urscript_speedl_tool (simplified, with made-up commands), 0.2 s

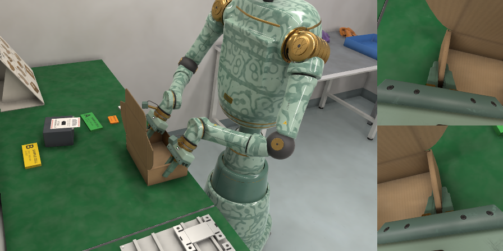R -129 850 1193, -54 80 -27, -45 0 89, 9. L -25 839 978, -54 80 -27, -44 1 90, 10. Base. Camera 880, 4 54 84, 100 -7 0

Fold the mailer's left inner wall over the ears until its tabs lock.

right: speedl(in_tool([0.000, 0.000, 0.000, 0.00, 0.00, 0.00]), a=5)
right: rq_move(240)
left: speedl(in_tool([-0.017, 0.000, 0.026, 0.01, 0.04, 0.01]), a=5)
left: rq_move(238)
set_base([0.000, 0.000, 0.00])
